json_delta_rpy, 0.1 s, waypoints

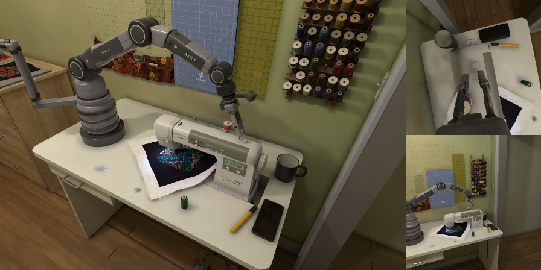R 446 498 239, 27 30 -91, 74 -67 0, 19. Camera 1042 178 690, -77 24 -58, 29 96 2

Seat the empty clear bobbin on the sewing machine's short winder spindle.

{"arm": {"position": {"x": 0.3, "y": 0.2, "z": -7.1}, "grip": 0.00}}
